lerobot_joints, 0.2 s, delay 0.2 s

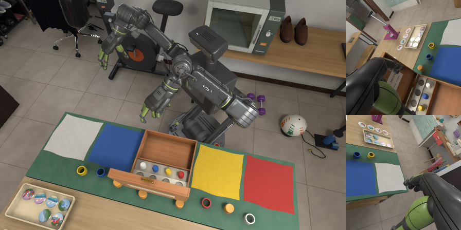R joints 146 41 -96 84 -76 98 -137, 441 -217 1169, 0 0 -100, 100 0 0, 96, tips 15 -12 123, 21 106 124, 4 106 125, -13 107 122, -28 104 102. L joints 146 30 -96 77 105 -97 48, 450 141 1185, 0 0 -100, -100 0 0, 96, tips 15 12 123, 23 -105 124, 6 -106 125, -10 -40 68, -22 -38 62. Torso joints 228. Base. Camera 669 536 1864, -33 -43 -84, -81 59 1
{"right_j1.pos": 146.0, "right_j2.pos": 41.3, "right_j3.pos": -96.3, "right_j4.pos": 84.0, "right_j5.pos": -76.5, "right_j6.pos": 97.8, "right_j7.pos": -137.2, "right_grip.pos": 100, "right_thumb_x.pos": 14.9, "right_thumb_y.pos": -12.0, "right_thumb_z.pos": 123.1, "right_index_x.pos": 21.1, "right_index_y.pos": 105.6, "right_index_z.pos": 124.2, "right_middle_x.pos": 3.9, "right_middle_y.pos": 106.3, "right_middle_z.pos": 125.3, "right_ring_x.pos": -12.5, "right_ring_y.pos": 106.7, "right_ring_z.pos": 121.6, "right_little_x.pos": -28.1, "right_little_y.pos": 104.4, "right_little_z.pos": 102.2, "left_j1.pos": 145.8, "left_j2.pos": 29.5, "left_j3.pos": -95.8, "left_j4.pos": 77.2, "left_j5.pos": 105.3, "left_j6.pos": -97.1, "left_j7.pos": 47.8, "left_grip.pos": 100, "left_thumb_x.pos": 15.1, "left_thumb_y.pos": 12.3, "left_thumb_z.pos": 123.0, "left_index_x.pos": 23.2, "left_index_y.pos": -105.5, "left_index_z.pos": 124.3, "left_middle_x.pos": 5.9, "left_middle_y.pos": -106.1, "left_middle_z.pos": 125.3, "left_ring_x.pos": -9.9, "left_ring_y.pos": -39.8, "left_ring_z.pos": 67.6, "left_little_x.pos": -21.8, "left_little_y.pos": -38.1, "left_little_z.pos": 62.2, "t1.pos": 228.3, "forward.pos": 0.0, "left.pos": 0.0, "turn_left.pos": 0.0}

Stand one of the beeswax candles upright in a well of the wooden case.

{"right_j1.pos": 146.0, "right_j2.pos": 41.3, "right_j3.pos": -96.3, "right_j4.pos": 84.0, "right_j5.pos": -76.5, "right_j6.pos": 97.8, "right_j7.pos": -137.2, "right_grip.pos": 100, "right_thumb_x.pos": 14.9, "right_thumb_y.pos": -12.0, "right_thumb_z.pos": 123.1, "right_index_x.pos": 21.1, "right_index_y.pos": 105.6, "right_index_z.pos": 124.2, "right_middle_x.pos": 3.9, "right_middle_y.pos": 106.3, "right_middle_z.pos": 125.3, "right_ring_x.pos": -12.6, "right_ring_y.pos": 106.7, "right_ring_z.pos": 121.6, "right_little_x.pos": -28.2, "right_little_y.pos": 104.3, "right_little_z.pos": 102.2, "left_j1.pos": 146.1, "left_j2.pos": 36.7, "left_j3.pos": -95.6, "left_j4.pos": 86.1, "left_j5.pos": 104.3, "left_j6.pos": -97.6, "left_j7.pos": 47.9, "left_grip.pos": 76, "left_thumb_x.pos": 15.2, "left_thumb_y.pos": -1.9, "left_thumb_z.pos": 124.1, "left_index_x.pos": 24.2, "left_index_y.pos": -90.5, "left_index_z.pos": 125.3, "left_middle_x.pos": 5.9, "left_middle_y.pos": -92.2, "left_middle_z.pos": 125.3, "left_ring_x.pos": -10.2, "left_ring_y.pos": -40.6, "left_ring_z.pos": 66.2, "left_little_x.pos": -21.0, "left_little_y.pos": -39.1, "left_little_z.pos": 59.8, "t1.pos": 228.3, "forward.pos": 0.0, "left.pos": 0.0, "turn_left.pos": 0.0}
